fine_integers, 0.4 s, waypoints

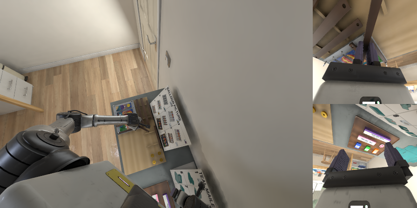R 74 -210 1077, -20 7 -98, -7 -100 -6, 94. L 263 251 902, 0 0 -100, -100 -10 0, 13. Base. Camera 206 31 1794, 30 20 -93, 56 -83 0
7429,-21050,107727,-30568,946,3199,9400,26340,25131,90210,23255,-21084,62,1295,0,0,0

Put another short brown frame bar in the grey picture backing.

7446,-21044,107748,-30579,944,3197,9400,25780,36780,90210,28517,-13103,-46,0,-26,-33,2
